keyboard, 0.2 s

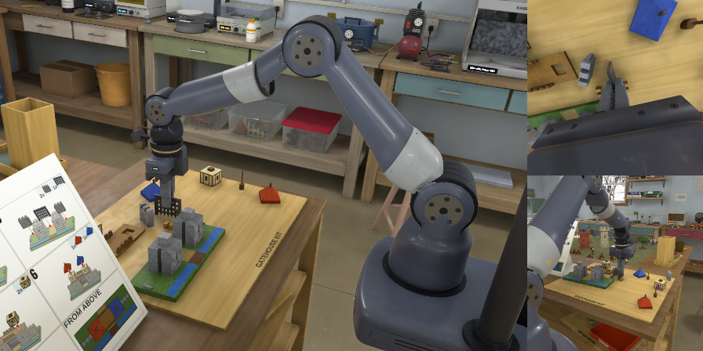R -178 568 977, 0 100 0, 27 0 96, 5. Base. Camera 622, 3 45 89, 100 -7 0

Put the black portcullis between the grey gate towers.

> r17 s1 q1 x1
